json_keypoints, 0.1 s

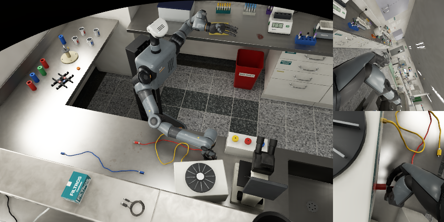R 697 -312 72, 68 -1 -73, -73 -13 -67, 0, tips 17 37 107, 25 53 109, 6 45 64, -13 42 57. L 413 317 543, 88 -45 18, -48 -85 24, 96, tips 17 13 122, 29 -106 123, 6 -107 125, -18 -107 121. Base. Camera 887 -936 1520, -38 44 -82, 81 58 -7
{"right": {"points": [615.7, -311.4, 159.7, 704.4, -310.7, 78.3, 689.8, -313.4, 64.9], "thumb": [16.8, 36.8, 107.2], "index": [24.5, 53.4, 108.6], "middle": [5.6, 45.1, 63.9], "ring": [-13.5, 41.9, 56.9]}, "left": {"points": [307.2, 370.5, 521.5, 384.8, 268.0, 556.4, 440.2, 366.1, 528.9], "thumb": [16.8, 12.6, 122.0], "index": [29.1, -106.0, 123.5], "middle": [5.6, -106.9, 124.6], "ring": [-18.0, -107.0, 121.0]}, "base": [0.0, 0.0, 0.000]}

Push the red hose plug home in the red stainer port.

{"right": {"points": [621.9, -321.9, 159.3, 711.1, -321.8, 78.4, 696.6, -324.6, 64.9], "thumb": [19.8, 51.3, 98.8], "index": [23.5, 37.0, 98.1], "middle": [5.6, 44.6, 64.5], "ring": [-13.3, 41.5, 57.1]}, "left": {"points": [309.6, 366.5, 522.0, 387.2, 263.8, 556.5, 442.6, 362.0, 529.2]}, "base": [-0.1, 0.0, -0.001]}
